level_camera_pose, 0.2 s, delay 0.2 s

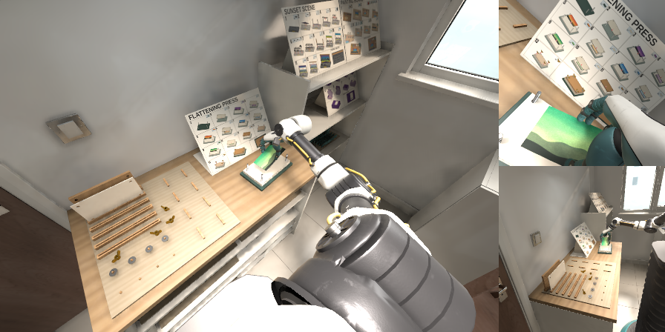R 94 598 646, 0 100 0, -71 0 70, 60, tips 15 11 124, 24 84 126, 6 88 125, -10 42 58, -22 41 52. Base. Head -40 46. Camera 707, 0 73 69, 100 0 0
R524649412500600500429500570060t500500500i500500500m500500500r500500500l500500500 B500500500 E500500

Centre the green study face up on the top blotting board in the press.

R522654411500600500429500571045t500504500m500497500r500499500
